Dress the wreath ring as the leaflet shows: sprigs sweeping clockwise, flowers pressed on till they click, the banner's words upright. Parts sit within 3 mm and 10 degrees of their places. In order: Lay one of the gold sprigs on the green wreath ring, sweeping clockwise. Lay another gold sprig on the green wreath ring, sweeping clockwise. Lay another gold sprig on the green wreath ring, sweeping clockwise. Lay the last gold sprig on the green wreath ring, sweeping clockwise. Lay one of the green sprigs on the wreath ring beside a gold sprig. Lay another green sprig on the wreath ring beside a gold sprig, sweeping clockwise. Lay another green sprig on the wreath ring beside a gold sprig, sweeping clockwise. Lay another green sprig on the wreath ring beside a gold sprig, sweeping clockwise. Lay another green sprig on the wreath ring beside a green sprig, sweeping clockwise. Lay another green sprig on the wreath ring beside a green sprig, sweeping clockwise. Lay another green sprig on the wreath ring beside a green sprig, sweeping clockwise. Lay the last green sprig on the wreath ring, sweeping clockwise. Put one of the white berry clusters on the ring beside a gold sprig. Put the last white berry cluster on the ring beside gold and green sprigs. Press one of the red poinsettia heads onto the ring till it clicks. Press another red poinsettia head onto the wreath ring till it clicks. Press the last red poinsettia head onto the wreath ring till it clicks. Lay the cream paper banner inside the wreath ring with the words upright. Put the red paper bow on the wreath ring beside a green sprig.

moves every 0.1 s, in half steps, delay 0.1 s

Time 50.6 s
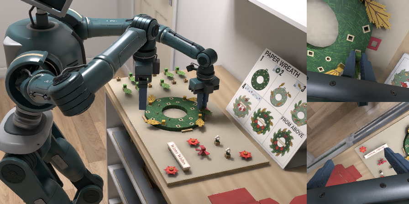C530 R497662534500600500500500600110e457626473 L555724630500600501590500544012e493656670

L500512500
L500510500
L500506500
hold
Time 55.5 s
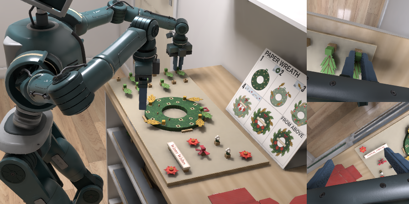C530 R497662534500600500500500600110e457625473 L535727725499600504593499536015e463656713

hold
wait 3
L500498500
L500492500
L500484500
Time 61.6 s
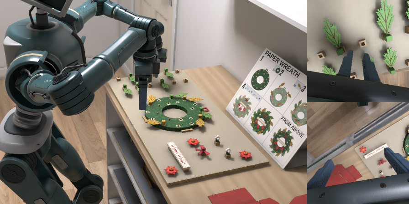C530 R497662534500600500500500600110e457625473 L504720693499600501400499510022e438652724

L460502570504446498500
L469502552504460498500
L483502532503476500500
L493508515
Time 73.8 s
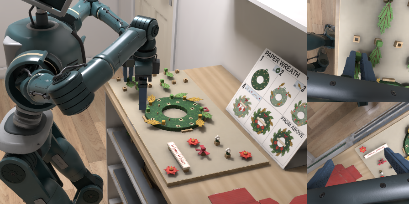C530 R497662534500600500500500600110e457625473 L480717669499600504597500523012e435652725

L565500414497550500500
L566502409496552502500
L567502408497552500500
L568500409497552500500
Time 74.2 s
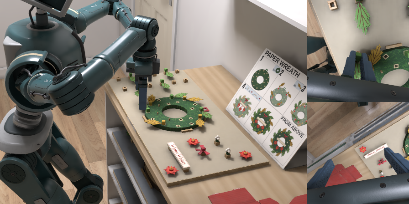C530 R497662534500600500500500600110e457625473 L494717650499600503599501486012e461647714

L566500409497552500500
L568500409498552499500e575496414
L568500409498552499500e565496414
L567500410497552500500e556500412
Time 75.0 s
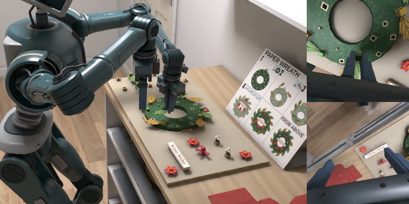C530 R497662534500600500500500600110e457625473 L523717611499600501560501420012e491648676

L531520461498524499500
L518518481500512497500
L506514495
L502508501498500499500
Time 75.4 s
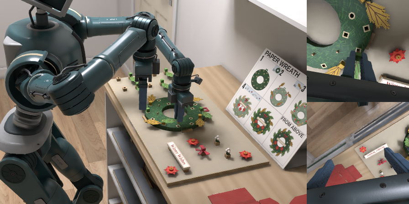C530 R497662534500600500500500600110e457625473 L530721601500600500544500410012e494652665

hold
L500500500500500500500
hold
hold
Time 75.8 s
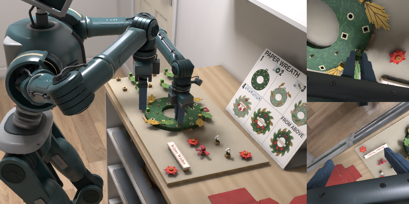C530 R497662534500600500500500600110e457625473 L531722601500600500544500410012e494652665

L499500502501500498500
L497500500501500496500
L497504500
L500510500
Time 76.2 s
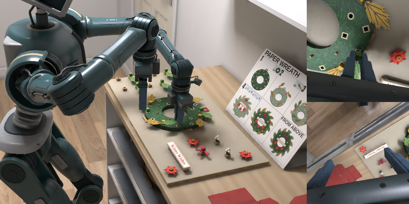C530 R497662534500600500500500600110e457625473 L530722601502600500544500410012e494652665

L500512500
L500512500
L500512500
L500512500
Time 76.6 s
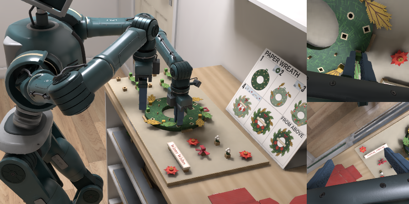C530 R497662534500600500500500600110e457625473 L530724601502600500544499410012e494653665

L500510500
L500506500
hold
hold
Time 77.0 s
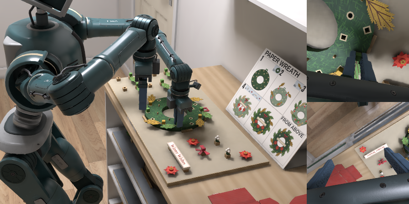C530 R497662534500600500500500600110e457625473 L530726601502600500544499410012e494655665

L500500500500500500510
hold
hold
hold
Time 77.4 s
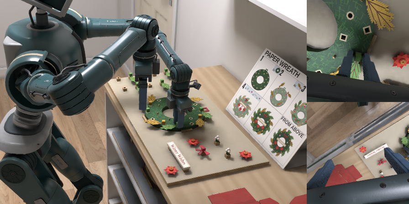C530 R497662534500600500500500600110e457625473 L530726601502600500544499410022e494655665

L500496500
Re498500499 L500478500e500482500
L500462503500498500500
L496470518500492500500
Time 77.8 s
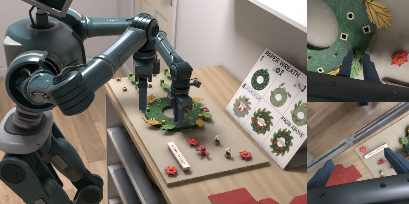C530 R497662534500600500500500600110e457625473 L530723601502600500544499410022e494653665

L493488538500482500500
L491498567502470501500
L487498589502458501500
L484498602500452500500e465490587
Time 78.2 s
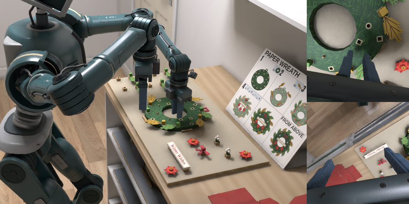C530 R497662533499600500500500600110e457625473 L529720612502600501559500419022e492650673

L482500608500450500500e459486585
L482500610502448501500
L482500608502450501500
L484500609502450501500
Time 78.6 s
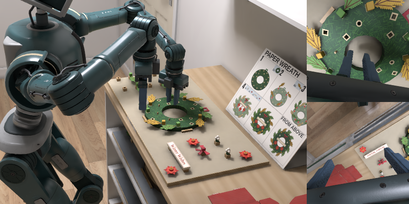C530 R497662534499600500500500600110e457625473 L525720635501600502585500447022e483648692

L484500609502448501500
L482500608503450500500e439496562
L482500610503448500500e435494558
L484500609503448500500e439498549
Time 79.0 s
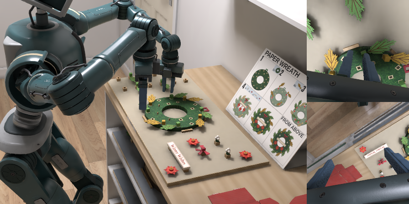C530 R497662534500600500500500600110e457625473 L521720659500600503599500483022e470649707

L485500607502450501500
L485498605503452500500
L485500595503456500500
L489498573503466500500
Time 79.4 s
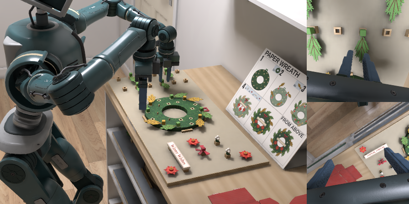C530 R497662534500600500500500600110e457625473 L517720682499600504598500521022e456649717

L492500549503476500500
L496506525
L499510507500496500500
hold
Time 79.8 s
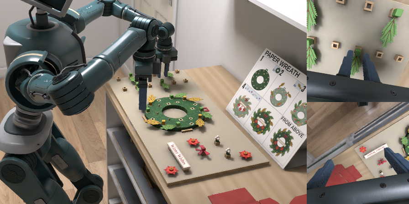C530 R497662534500600500500500600110e457625473 L516721692499600504594500535022e450650720

hold
L500500500
hold
L500502500
L501512498
L501520498500502500493
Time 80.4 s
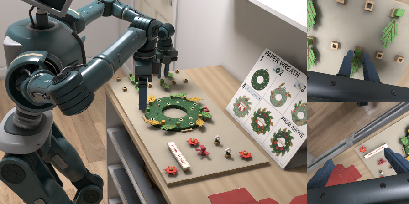C530 R497662534500600500500500600110e457625473 L516721691499600504593500536022e450651720

L501520498
L500516500
L500510500
hold
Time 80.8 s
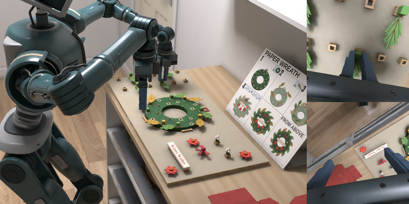C530 R497662534500600500500500600110e457625473 L516725691499600504594500535015e451652720

hold
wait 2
L500500500500500500497
L500502500
hold
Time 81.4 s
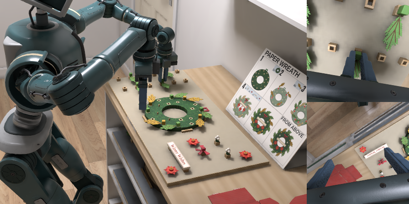C530 R497662534500600500500500600110e457625473 L516726691499600504594500535013e451652720

hold
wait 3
L500498500
L500492500
L500484500
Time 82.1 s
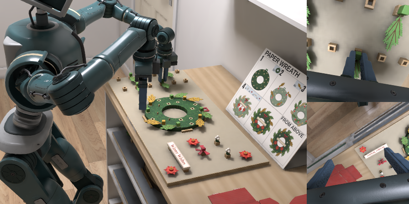C530 R497662534500600500500500600110e457625473 L516726691499600504594500535012e451652720

L500476500
L500470500
L502464497500498500500e497484500
L512466484500494500500
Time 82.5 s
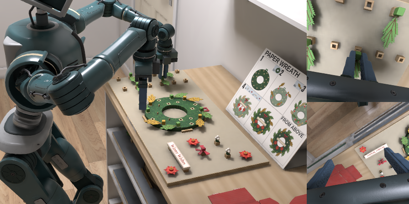C530 R497662534500600500500500600110e457625473 L516721691499600504594500535012e450651720

L524476466498488499500
L540488442498478499500
L553496422498472499500
L562500411498468499500
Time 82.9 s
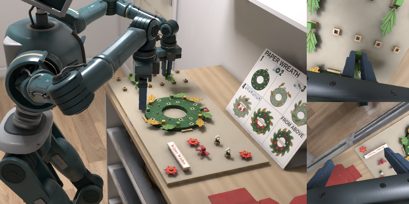C530 R497662534500600500500500600110e457625473 L521715684499600503590499544012e457648717

L564502405498466496500e580490436
L564500405498466496500
L565500404497464498500
L561506408497466498500
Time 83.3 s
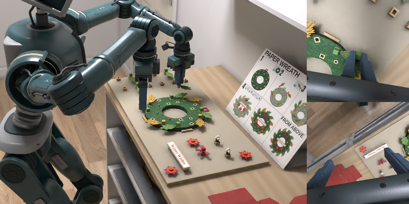C530 R497662534500600500500500600110e457625473 L535715664500600502576499565012e474647703

L557512417497470498500
L545516436498476499500
L530520455498484499500
L516518477
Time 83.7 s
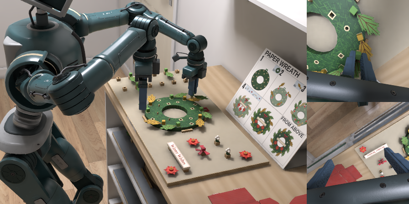C530 R497662533500600500500500600110e457625473 L547718646500600500559500581012e486650687

L505512494
hold
L499502502
hold
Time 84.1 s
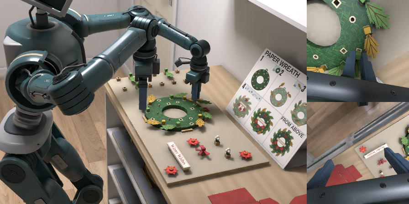C530 R497662534500600500500500600110e457625473 L549720643500600499557501582012e488652684

hold
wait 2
L503500502502498501500
L506502502
L503504500502498501500
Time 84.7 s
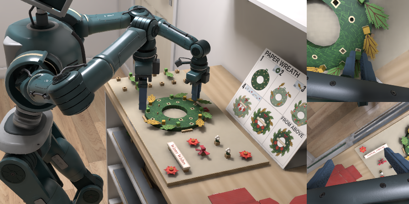C530 R497662534500600500500500600110e457625473 L550720643500600500556500583012e488652684

L501506498
L500508500
L500510500
L500510500e500496497
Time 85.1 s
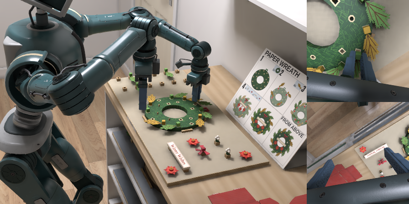C530 R497662534500600500500500600110e457625473 L550722643499600500556500583012e488652683

L500512500
L500510500
L500510500
L502506501
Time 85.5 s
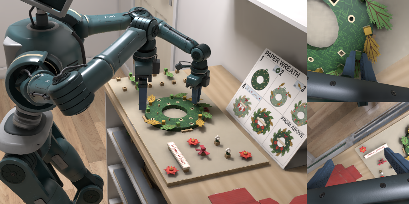C530 R497662534500600500500500600110e457625473 L550724643499600500556500583012e488653682

hold
hold
L500500500500500500509
hold
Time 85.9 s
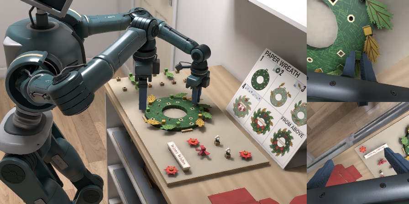C530 R497662534500600500500500600110e457625473 L550725643499600500556500583012e488653682

hold
hold
L500498500
L500484500
L500470503
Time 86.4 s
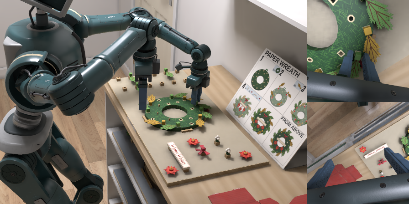C530 R497662534500600500500500600110e457625473 L550725643499600500556500583021e488653682

L494474518500504500500
L485490539500510500500
L475498564502516501500
L468500584502520501500
